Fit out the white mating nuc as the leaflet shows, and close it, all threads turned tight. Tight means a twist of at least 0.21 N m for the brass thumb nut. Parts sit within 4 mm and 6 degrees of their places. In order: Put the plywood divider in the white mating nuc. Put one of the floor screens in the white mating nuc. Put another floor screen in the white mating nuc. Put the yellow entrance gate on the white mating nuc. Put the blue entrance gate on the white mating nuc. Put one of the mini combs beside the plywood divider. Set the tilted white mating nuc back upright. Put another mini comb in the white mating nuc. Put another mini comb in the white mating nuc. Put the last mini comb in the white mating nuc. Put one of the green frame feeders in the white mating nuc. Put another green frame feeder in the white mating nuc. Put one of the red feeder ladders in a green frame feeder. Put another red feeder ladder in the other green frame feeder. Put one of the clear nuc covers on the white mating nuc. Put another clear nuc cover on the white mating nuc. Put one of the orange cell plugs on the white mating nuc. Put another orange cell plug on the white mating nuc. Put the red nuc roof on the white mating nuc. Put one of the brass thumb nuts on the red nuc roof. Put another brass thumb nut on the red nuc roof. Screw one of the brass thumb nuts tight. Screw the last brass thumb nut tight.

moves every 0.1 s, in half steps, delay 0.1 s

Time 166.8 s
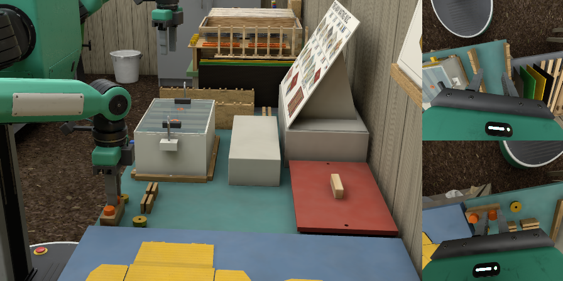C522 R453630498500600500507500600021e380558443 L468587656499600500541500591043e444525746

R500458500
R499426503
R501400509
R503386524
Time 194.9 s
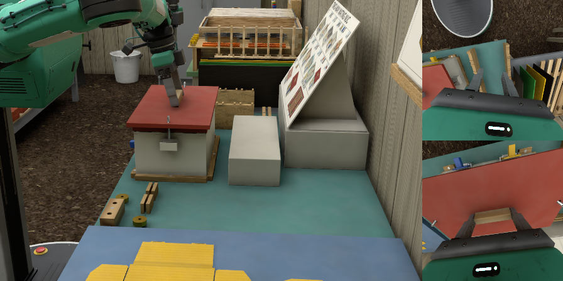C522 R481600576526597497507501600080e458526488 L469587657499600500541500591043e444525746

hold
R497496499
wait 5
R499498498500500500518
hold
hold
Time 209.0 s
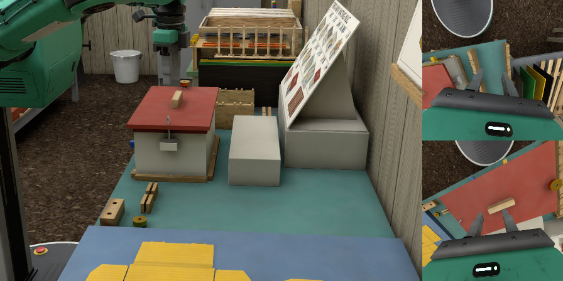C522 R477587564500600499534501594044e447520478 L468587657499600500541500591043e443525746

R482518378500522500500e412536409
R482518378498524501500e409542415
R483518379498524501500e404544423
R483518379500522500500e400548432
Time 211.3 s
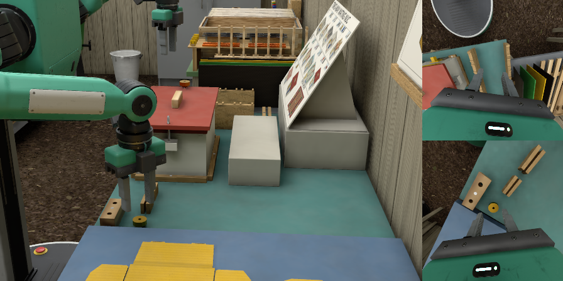C522 R467627487500600499575500566044e388555443 L468587656499600500541500591043e444525746

R500498504
hold
hold
hold
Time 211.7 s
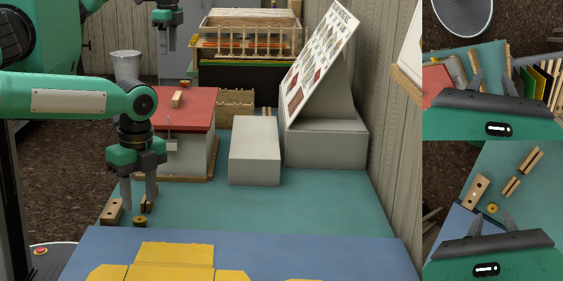C522 R467627488500600499575500566044e388554443 L468587656499600500541500591043e444525746

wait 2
R496510500
R496526500
R496542500
R498548501
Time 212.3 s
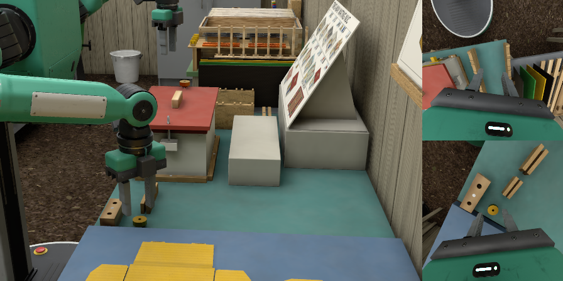C522 R467632488500600499575500566044e389555443 L468587656499600500541500591043e444525746

R498538501
R498522501
hold
hold
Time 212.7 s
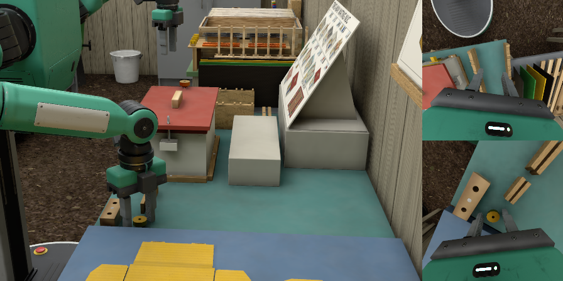C522 R467638488500600499575500566044e391555444 L468587656499600500541500591043e444525746

R498498501500500500460
R498498501500500500460
R498498501500500500460
hold
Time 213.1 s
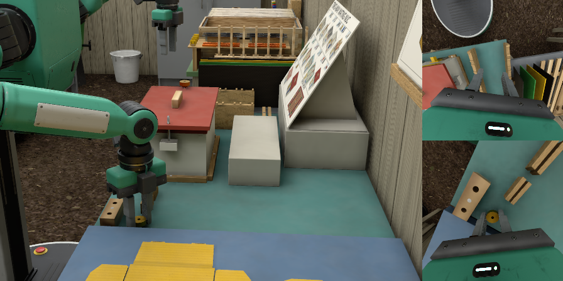C522 R467638488500600499575500566027e391555444 L468587656499600500541500591043e444525746

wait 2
R500482504500496500500 L500498496500488500500
R502464511500490500500 L502498487500474500500
R508440533500474500500 L505500478500454500500
R513422556500456500500 L508500471500438500500e523476472
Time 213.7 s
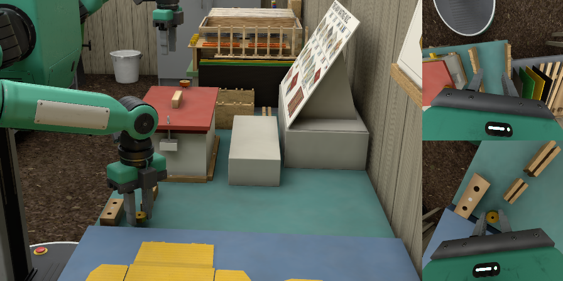C522 R468633489500600499572500570027e391554444 L469587654499600500529500596043e446523743

R516416572500442500500 L508500471500426500500e522472470
R515418579501432502500 L508498474500422500500e518474472
R515422579501428502500 L508498474499422498500e517476474
R516426577502428499500 L507500477499422498500e514476473
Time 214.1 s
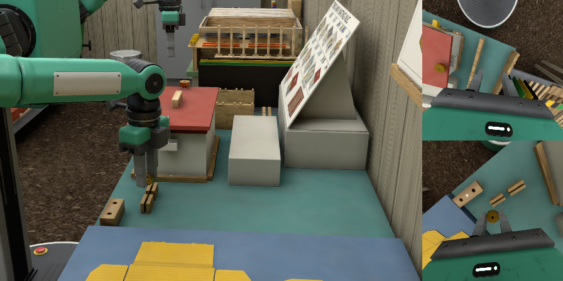C522 R471616504500600499534501594027e402548446 L471587648499600500475499597043e450518737

R515430575502428499500 L505500478498422501500e512476474
R515430579500428500500 L504498479498422501500e512476474
R518428583500428500500 L506498480500422500500e512476474
R520426586500434500500 L506500480500422500500e509476473
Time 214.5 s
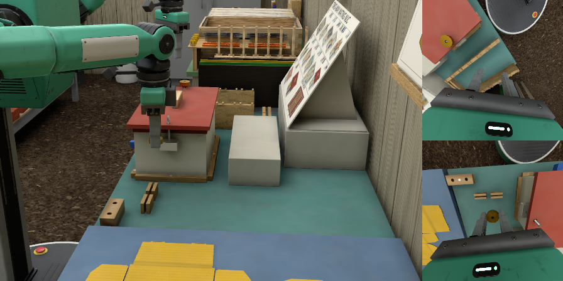C522 R474601521500600499481501598027e417539451 L473587643499600500427500568043e453512731

R518432583502448499500e571452544 L505500481500420500500e507476473
R514444573502462499500e561456543 L505498481499420498500e507474473
R508468549500480500500 L503498482499422498500e507474473
R502492527 L504498479500422500500e506474471
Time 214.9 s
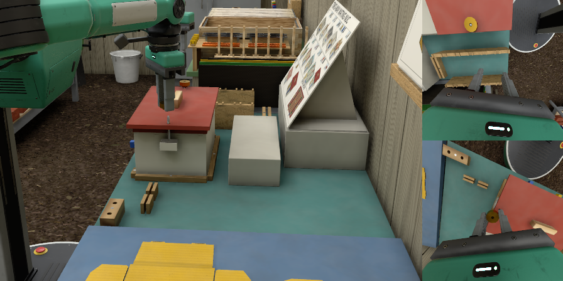C522 R478589537501600499448501586027e429530459 L474588639500600500401500516043e454506726

R499502510502500499500 L504498479500422500500e505474469
L504498479500422500500e504472467
L505498481500422500500e502470468
L506500482500422500500e501472467
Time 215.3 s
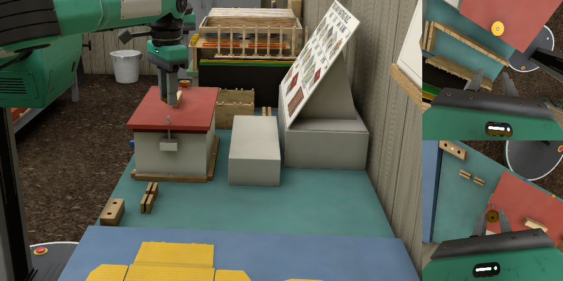C522 R478589539501600500448500585027e430531460 L476588634500600500408500460043e454500719

L506500482500422500500e500470465
L505498481500420500500e499470463
L504498479499420498500e498470462
R498498501 L505498481499422498500e497468460
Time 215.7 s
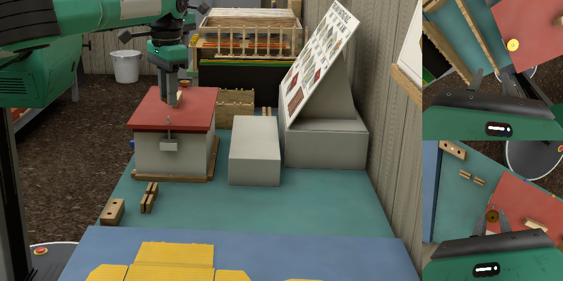C522 R478589539501600500448500585027e430531460 L477588630500600500445500416043e454493711

L505498481500422500500e502478464
L505498481500422500500e511494472
L506500480500422500500
L506500480500422500500
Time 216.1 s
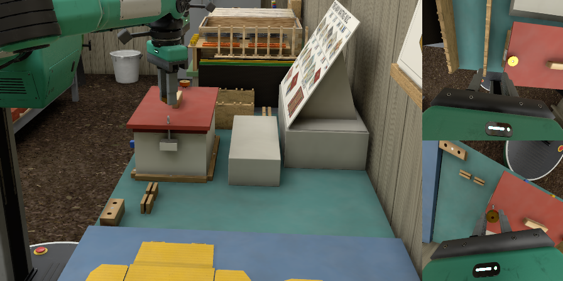C522 R478589539501600500448500585027e430531460 L479588626501600500500500400043e454490704

L505500478500422500500e506490468
L506498475500422500500e510496470
L508500474498422501500
L507502473500422500500
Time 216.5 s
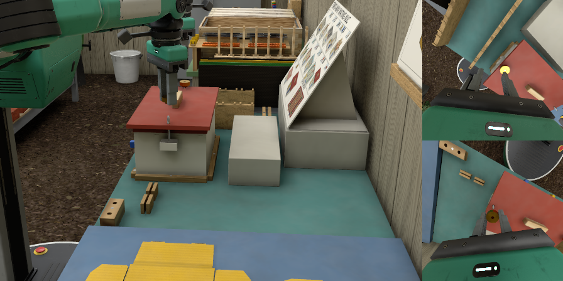C522 R478589539501600500448500585027e430531460 L481588621500600501554500416043e455487696

R498498501 L508504471500426500500e511494460
L507506473499436498500e515504467
L505512481499460498500
L503514489500484500500
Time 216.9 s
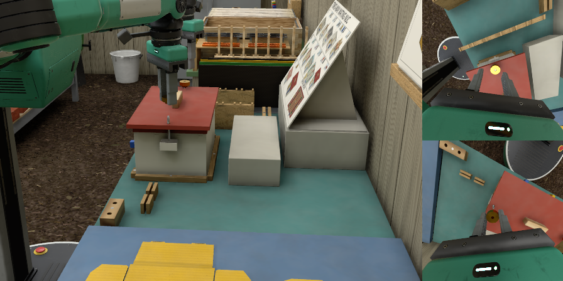C522 R478589539501600500448500585027e430531460 L483590614500600501588500452043e456485688

hold
L498502501
hold
hold
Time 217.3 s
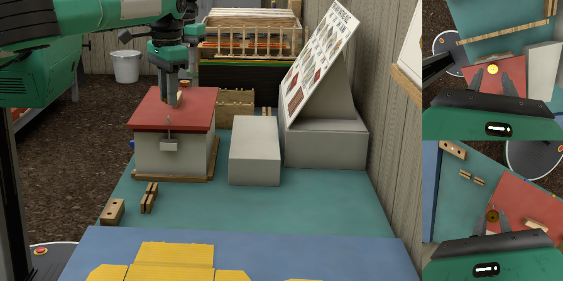C522 R478589539501600500448500585027e430531460 L483591613500600501589500455043e457485687

hold
hold
L499498503
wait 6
R497500502 L497502502
R495504503 L497506502
R495508503 L497508499
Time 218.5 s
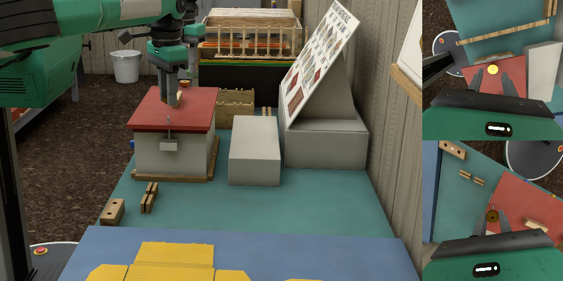C522 R478590539501600500448500585027e430531460 L483592613500600501589500455043e457486687

R497508502 L498508501
R497508502 L498508501
R497508502 L498510504
R497510502 L498510504
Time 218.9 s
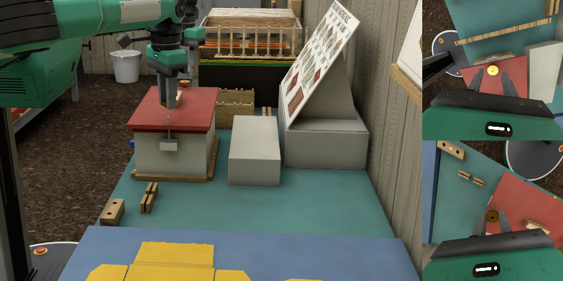C522 R478592539501600500448501585027e430532460 L483594613500600501589500455043e458486686

R499510503 L497508502
R499508503 L498508501
R498508501 L498510501
R497508502 L498510501
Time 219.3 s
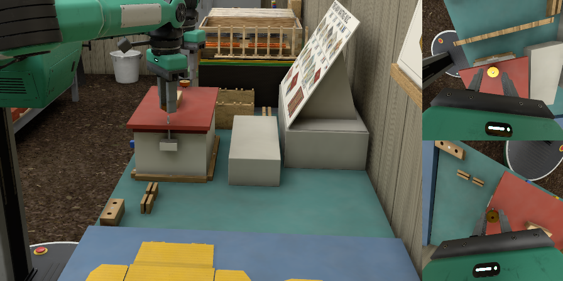C522 R478594539501600500448500585027e430533459 L483596613500600501589500455043e459487685

R497508502 L497508502
R499508503 L497508502
R499508503 L499510503
R498510501 L499510503
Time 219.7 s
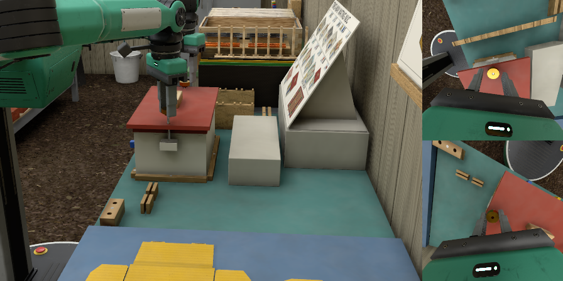C522 R478596539501600500448500585027e431534460 L483598613500600501589500455043e460488684

R497510502 L498510501
R497508502 L497508502
R498508501 L497508502
R498508501 L499506503
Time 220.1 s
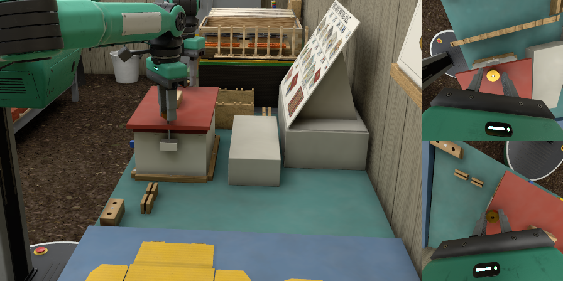C522 R478599539501600500448500585027e431535459 L483601613500600501589500455043e461488683

R498510501 L498504501
R497508502 L498500501
hold
R498498501
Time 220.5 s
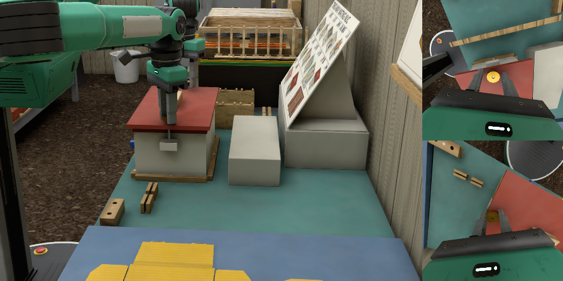C522 R478600539501600500448500585027e431536459 L483601613500600501589500455043e461489683

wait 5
L498500501500500500478
hold
hold
hold
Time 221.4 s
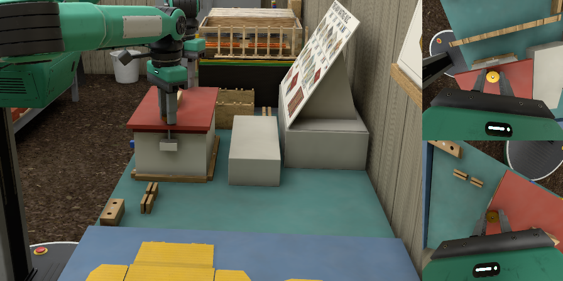C522 R478600539501600500448500585027e431536459 L483601613500600501589500455028e461489683

R497498502500518500500 L495498503500518500500
R497498502500562500500 L495498503500562500492
R497498502501600502500e502492503 L495498503500602500500
R497498502501616502500 L495498503500618500500
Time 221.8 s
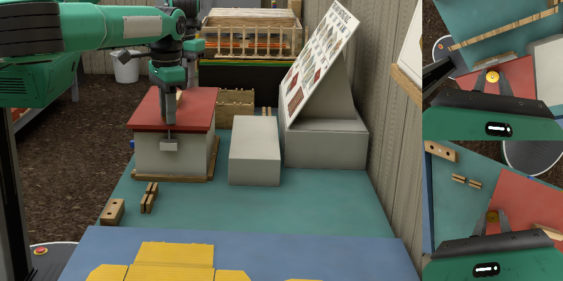C522 R478600539501600500475500597027e431535460 L483601613500600501573500431028e464493687

R497498499501620502500 L495498503500620500500
R497498499500620500500e499492503 L495498503499620503500
R497498499500620500500 L495498503501622502500e523548530
R497498499500620500500 L495498503500622500500
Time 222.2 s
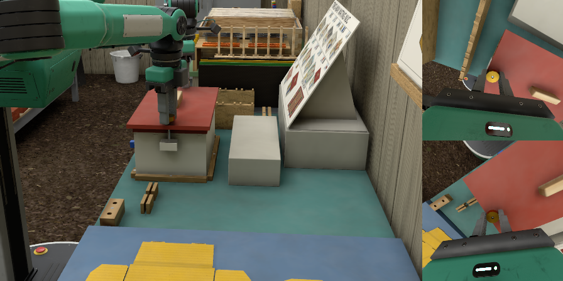C522 R478600539501600500557499582027e431533460 L483601613500600500495500400028e469503694

R497498499500620500500e503492505 L495498503500622500500
R497498499500620500500 L496498505501620502500
R497496499500620500500e499488503 L498498504501620502500e517538516
R497496499500620500500 L497498502501622502504
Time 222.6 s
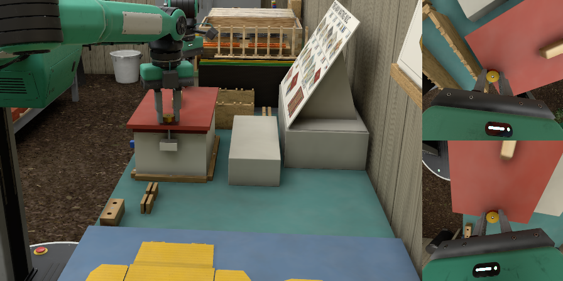C522 R478600539501600500600499509027e431531460 L483601613500600500420500440028e473511699

R497496499500620500500e500486504 L497498502500620500500e513534513
R497496499500620500500 L497498502500620500500
R496496500500620500500e500486504 L497498502500620500500
R496496500500620500500 L495498503501620502500
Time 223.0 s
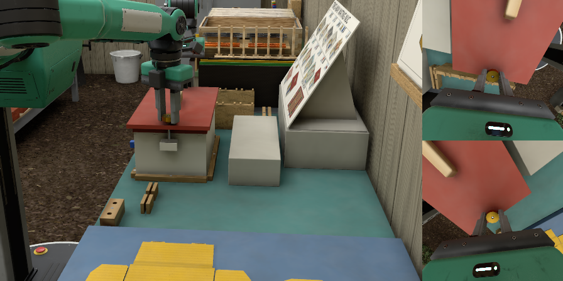C522 R478600539501600500570499429027e431529461 L483601613500600501403500523028e475518701

R496496500500618500500e500486504 L495498503501620502500e510530508
R496496500502620499500 L495498503501620502500
R496496500502620499500e499486505 L495498503501620502500e509526506
R496496500501620502500 L495498503501620502500
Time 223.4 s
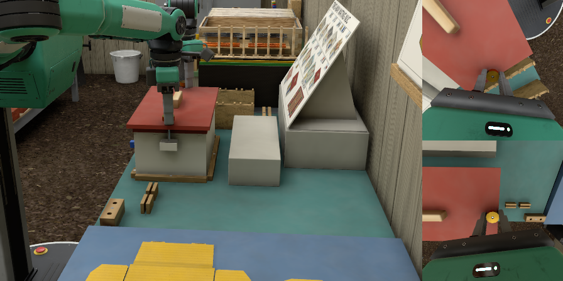C522 R478600539502600500491500400027e430526462 L483601613500600501455499589028e477524703

R496496500501620502500e501484506 L495498503501620502500e508526505
R496496500501620502500 L495498503501620502500
R496496500500618500500e501484506 L495498503501620502500e507524503
R496496500500620500500 L496498505501620502500
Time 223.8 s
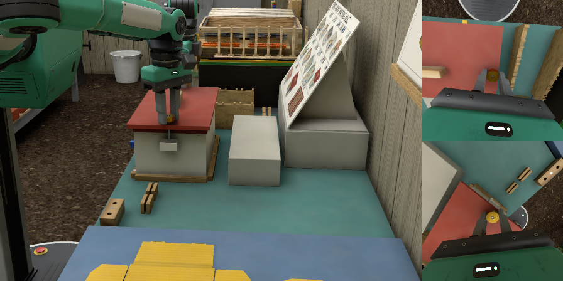C522 R478600539501600500418501443027e430523463 L483601613500600501540499592028e478529704

R496496500500602500500e501484506 L496498505500602500500
R497496499500558500500 L496498505500558500500
hold
hold
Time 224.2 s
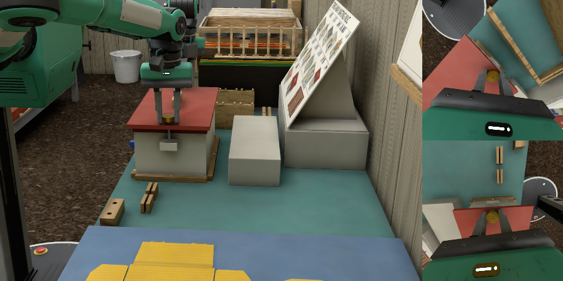C522 R478600539501600500400501497027e430521464 L483601613500600500584500555028e479531705

R498498501500500500500 L498498501500500500500
hold
hold
hold
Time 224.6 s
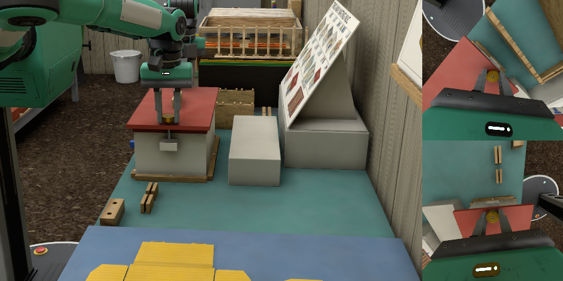C522 R478600539501600500400501498027e430521464 L483601613500600500584500554028e479532705

R498498501500500500510 L497498502500500500510
hold
hold
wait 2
R497498502500468500500 L499498503500468500500
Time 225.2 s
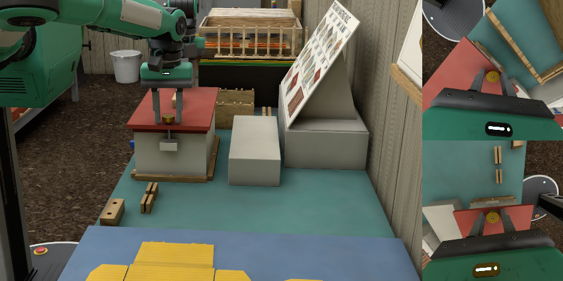C522 R478600539501600500400501498037e430521464 L483601613500600500584500554038e479531705

R497496502500422500500 L498498504503422501500
R497496499499390498500e502514496 L496498505500392500500e495480496
R498498501499382498500 L497498502500382500500
R497498502500380500500 L497498502500380500500e495478496
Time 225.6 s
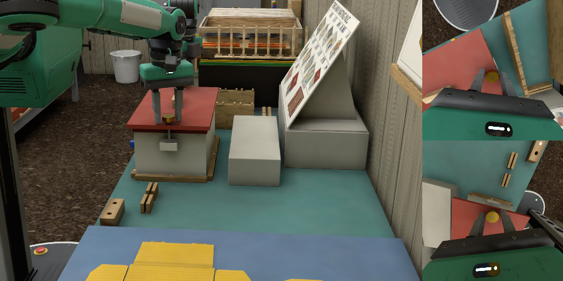C522 R478600539501600500418501443037e430524462 L483601613500600501541499591038e478528704

R497498502500380500500 L498500501500380500500
R498498501500380500500e502512496 L498498501500380500500e494476494
R498498501499380498500 L498498501500380500500
R499498503499382498500e503510498 L498498501502382499500
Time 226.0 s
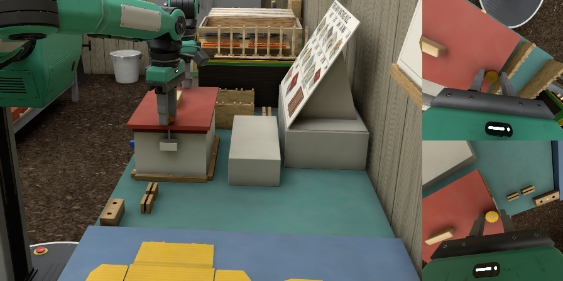C522 R478600539501600500491500400037e430527461 L483601613499600501456499590038e477523703

R498500501500380500500 L497498502502380499500
R498498501500380500500e503510498 L498498501499380498500e490472492
R498498501500380500500 L498498501499380498500
R498496504499380498500 L498498501499382498500e491470489
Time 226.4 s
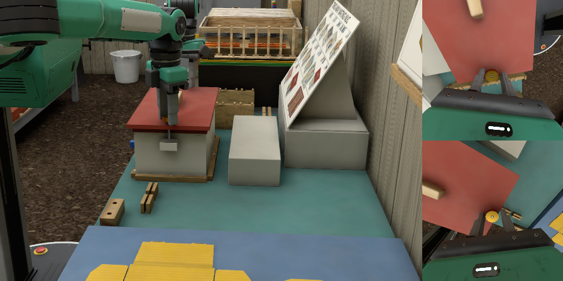C522 R478600539501600500570500429037e430529461 L483602613500600501403499524038e475517701

R498498501499380498500 L498498501500382500500
R498498501500382500500e503510498 L498498501500380500500e489468486
R497500502500382500500 L498498501500380500500
R497498502500380500500e505510501 L498498504500380500500
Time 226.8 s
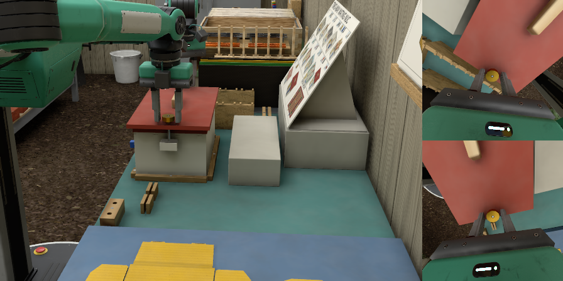C522 R478600539501600501600499508037e431532460 L483602613499600501420500441038e473510698

R498498501500380500500 L498498504500382500500
R499498503500380500500e505506501 L498498501502382499500e485462476
R498498501499382498500 L498498501502382499500
R498498501499382498500 L498498501501380497500
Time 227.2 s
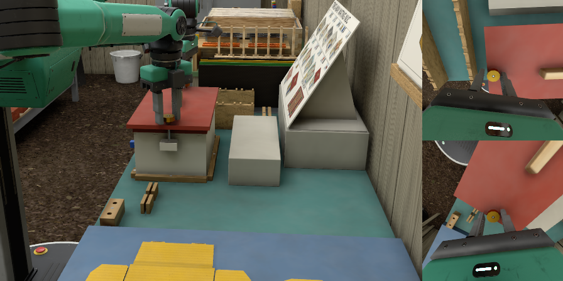C522 R478600539500600501557499582037e431534460 L483601613499600501493501400038e469503694

R497498502500382500500e505508501 L498498501499380498500e480458470
R499498503500380500500 L498498501500380500500
R499498503499380498478 L499498503500382500481
R498498501499410498500e504504502 L497500502500412500500
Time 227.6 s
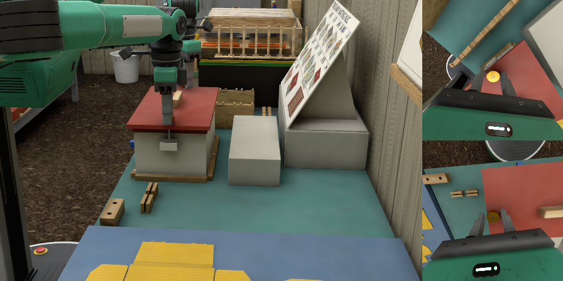C522 R478600539500600500475500597037e431536459 L483601613500600501572501431037e464493688

R498498501500458500500 L498498504500458500500
hold
hold
R498496501500530500500 L495498503500532500500
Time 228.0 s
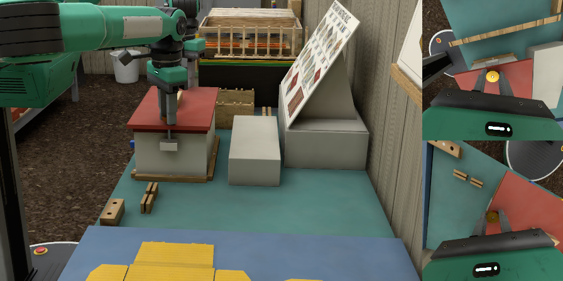C522 R478600539500600500448500585028e431536459 L483601613500600500589500455028e463491686

R498496501500578500500 L495498503500578500500
R498496501500610500500e502492503 L495498503500610500500e526542531
R498496501500620500500 L495498503500620500500
R498496501500620500500e500486504 L495498503501622502500
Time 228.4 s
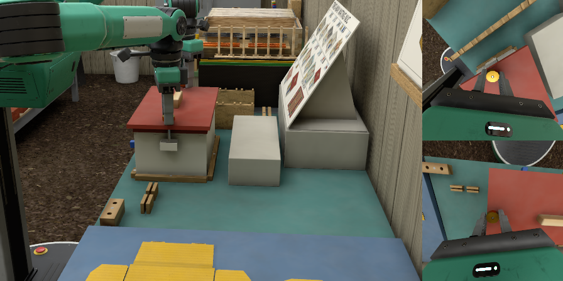C522 R478600539500600500502500600028e431535459 L483601613500600500551500414028e467498692

R498496501500620500500 L495498503501622502500
R497496499500622500500 L496498505500622500500e520544525
R497496499500622500500 L496498505500622500500
R497496499500622500500e499488503 L496498505501622502500
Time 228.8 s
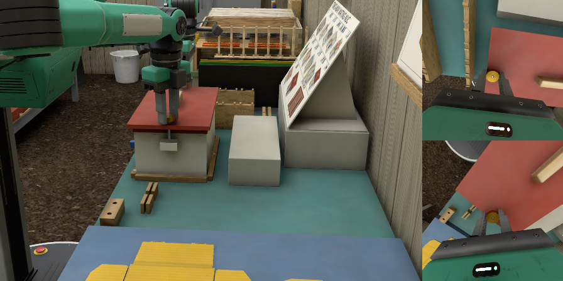C522 R478600539501600501578499563028e431533460 L483601613500600500467500406028e471507697

R496496498498622501500 L496498505501622502500
R496496498498622501500 L496498505500622500500e514538515
R496496498500620500500 L496498505500622500500
R496496498500620500500e500488504 L496498505501622502500
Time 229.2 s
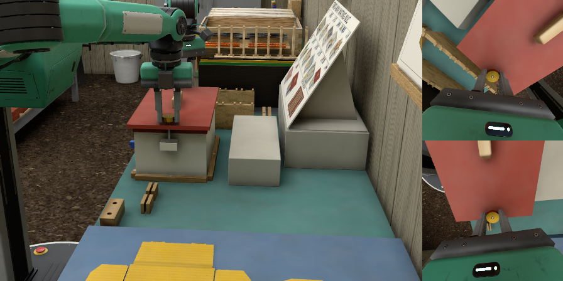C522 R478600539501600501598499481028e431531460 L483601613500600500406500465028e474515700

R496496498500622500500 L496498505501622502500
R495496499498622501500e501484506 L496498505500622500500e511532510
R495496499499620503500 L496498505501620502500
R495496499501620502500e500482507 L496498505501622502500
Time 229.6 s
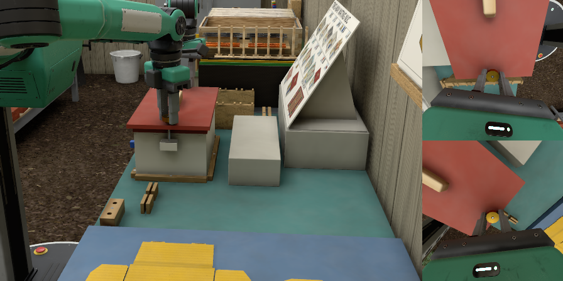C522 R478600539502600500548500413027e430528461 L483601613500600500413500549028e476521702

R495496499501622502500 L496498505500622500500e508528505
R495496499500622500500 L496498505500622500500
R495496499500622500500 L496498505501622502500
R496496500501622502500e501488506 L496498505501622502500e508526505
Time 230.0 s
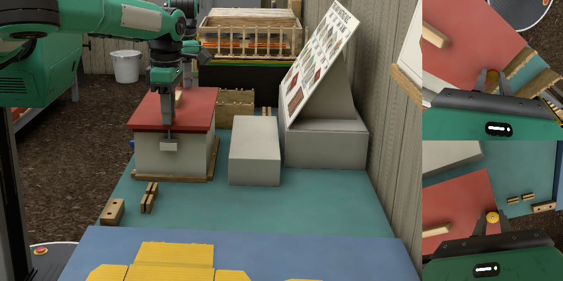C522 R478601539502600500464501407027e430525462 L483601613500600500481500598028e478527704

R496496500501620502500 L496498505500622500500
R496496500500620500500 L496498505500622500500
R496496500500620500500e502482508 L496498505501622502500e504522502
R496496500500590500500 L496498505502590499500
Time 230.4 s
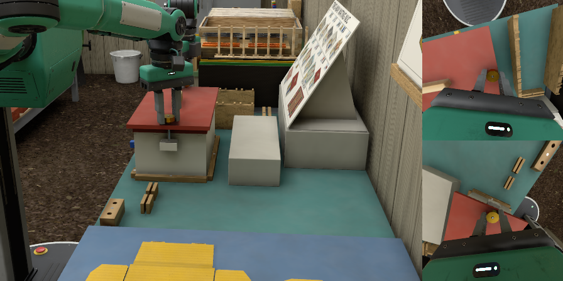C522 R478601539502600500405501467027e430522463 L483601613500600500563500577028e479531705

R496494500500544500500 L496498505502544499500
hold
L496498505501504502500
hold
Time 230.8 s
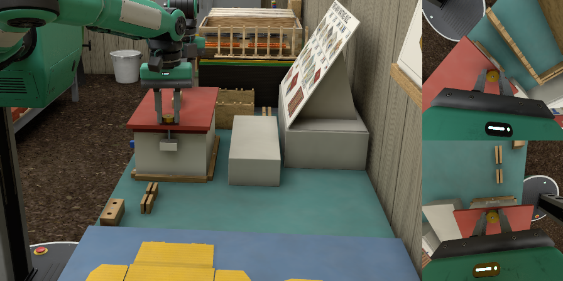C522 R478601539501600500400501497027e430521463 L483602613500600500583499555028e479531705

hold
R497498502 L497498502500500500500
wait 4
R498498501 L498498501500500500500
hold
hold
hold
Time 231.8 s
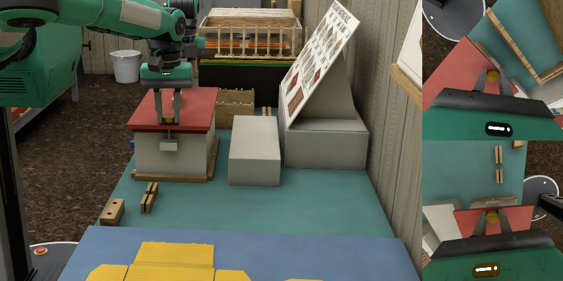C522 R478601539501600500400501497027e430521463 L483602613500600501583500555028e479532705

R498498501500500500510 L498498501500500500510
L498498501500500500509
hold
hold
